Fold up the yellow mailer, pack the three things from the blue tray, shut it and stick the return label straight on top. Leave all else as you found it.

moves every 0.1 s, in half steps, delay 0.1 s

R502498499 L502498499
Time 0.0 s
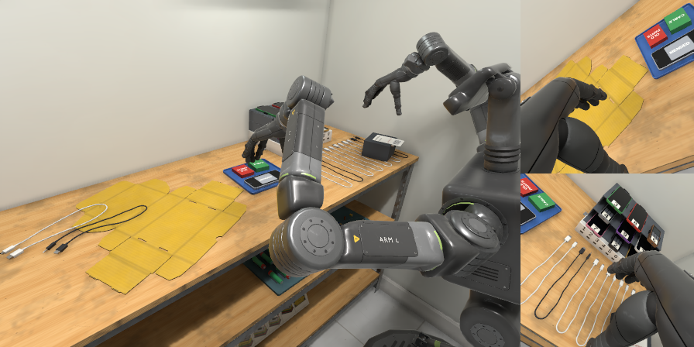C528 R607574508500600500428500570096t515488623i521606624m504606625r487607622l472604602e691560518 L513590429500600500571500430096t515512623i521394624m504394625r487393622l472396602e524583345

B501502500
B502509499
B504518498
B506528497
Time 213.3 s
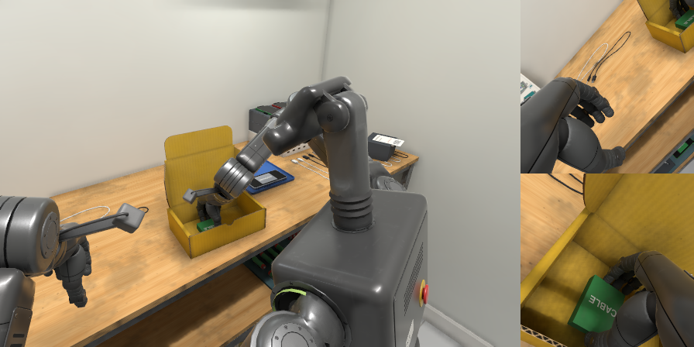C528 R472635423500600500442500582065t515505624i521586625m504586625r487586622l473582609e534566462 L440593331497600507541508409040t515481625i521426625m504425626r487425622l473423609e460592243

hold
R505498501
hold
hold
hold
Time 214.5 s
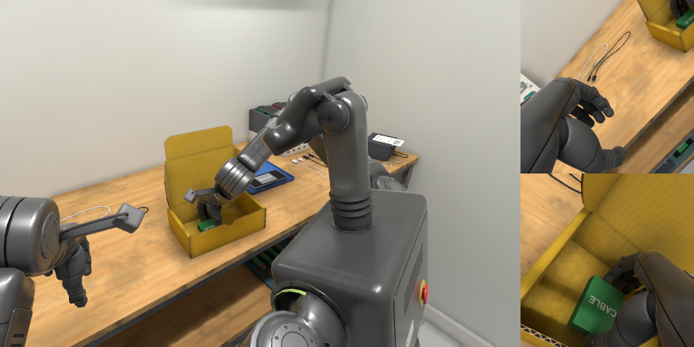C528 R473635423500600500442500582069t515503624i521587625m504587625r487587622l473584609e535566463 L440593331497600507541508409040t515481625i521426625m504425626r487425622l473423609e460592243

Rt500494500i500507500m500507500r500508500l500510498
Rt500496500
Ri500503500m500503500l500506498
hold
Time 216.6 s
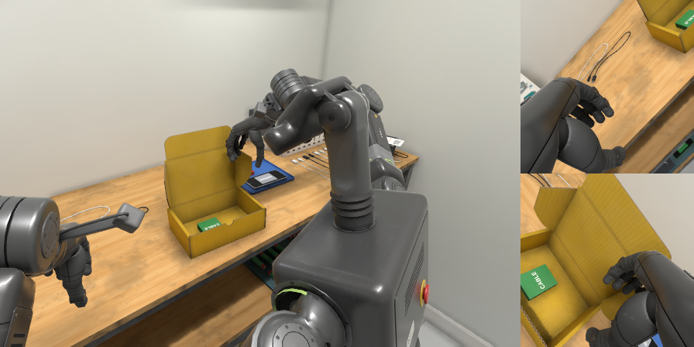C528 R496590436500600499412500548061t515510624i521586625m504587625r487587622l473589609e578563473 L440593331497600507541508409040t515481625i521426625m504425626r487425622l473423609e460592243

R546470612502456499500
R533488617500456500500e559554505
R523502620500454500500e543544503
R513518622502454499500
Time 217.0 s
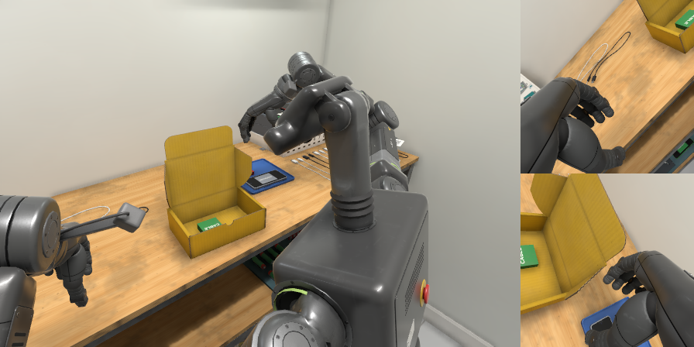C528 R505584459500600499402500518064t515507624i521586625m504586625r487587622l473589609e593575475 L440593332497600507541508409040t515481625i521426625m504425626r487425622l473423609e460592243

R503532621502454499500
R493546615503456501500
R485554610501456502500
R477562604503456501500
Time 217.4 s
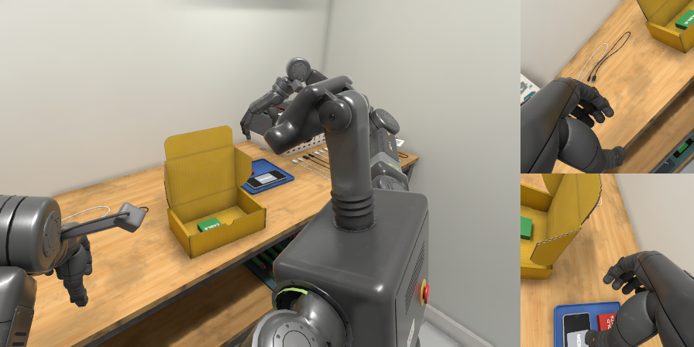C528 R505591482500600499401500488064t515507624i521586625m504586625r487587622l473589609e595581476 L440593332497600507541508409040t515481625i521426625m504425626r487425622l473423609e460592243

R468570597502454499500
R460576587503454501500
R458580580501456502500e415508510
R452586574503456501500e396510504
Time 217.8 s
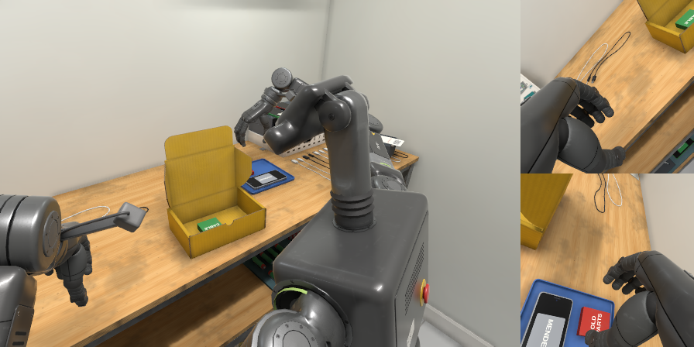C528 R499605500500600499409500459064t515507624i521586625m504586625r487587622l473589609e584584479 L440593332497600507541508409040t515481625i521426625m504425626r487425622l473423609e460592243

R453582562503458501500e383514498
R465554536503472501500e415514496
R487526514e460506498
R501502502503498501500
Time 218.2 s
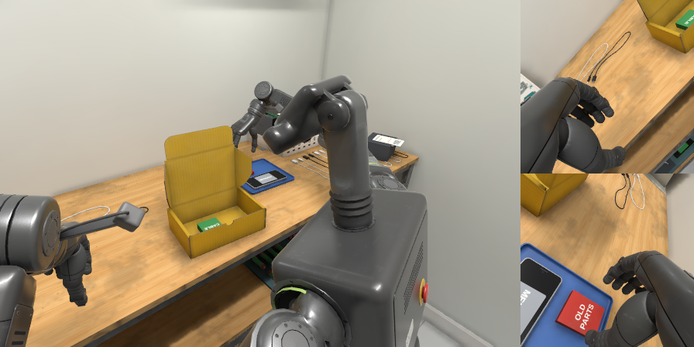C528 R491619510500600499420500440064t515507624i521586625m504586625r487587622l473589609e565586479 L440593332497600507541508409040t515481625i521426625m504425626r487425622l473423609e460592243

hold
hold
R500522500
R500546500500502500500
